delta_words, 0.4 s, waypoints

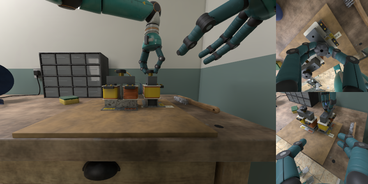R 140 -66 229, -44 56 70, 85 0 53, 85, tips 0 -51 145, 12 50 147, -12 51 147. L 58 -47 424, 0 100 0, 73 0 -69, 29, tips 0 24 145, 12 -21 146, -12 -23 146. Base. Camera 116, 0 12 99, 100 0 0

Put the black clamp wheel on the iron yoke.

R right 0 open 1t500500500i500500500m500501500 L left 2 down 2 near 2 tipnear 1 cw 48 close 15t500468485i500525490m500527489 B500500500
